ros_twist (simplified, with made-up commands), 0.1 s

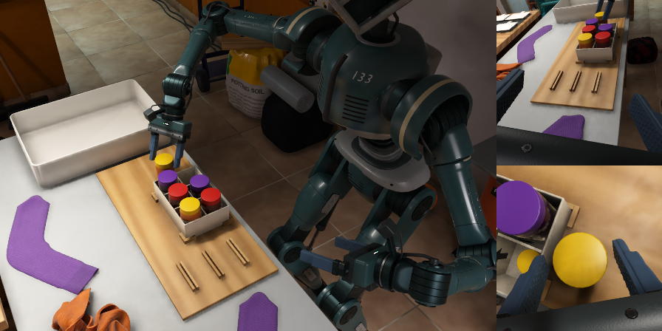R 483 -284 92, 38 25 -89, 55 -84 1, 68. L 392 295 236, 32 -90 -29, -90 -18 -41, 110. Base. Camera 852 754 993, -40 -64 -65, -85 53 0

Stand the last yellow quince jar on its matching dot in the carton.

right_twist: {linear: {x: 0.003, y: -0.005, z: -0.007}, angular: {x: 0.00, y: 0.00, z: 0.00}}
right_gripper: {position: 0.068}
left_twist: {linear: {x: 0.000, y: 0.000, z: 0.000}, angular: {x: 0.00, y: 0.00, z: 0.00}}
left_gripper: {position: 0.110}
cmd_vel: {linear: {x: 0.000, y: 0.000}, angular: {z: 0.00}}
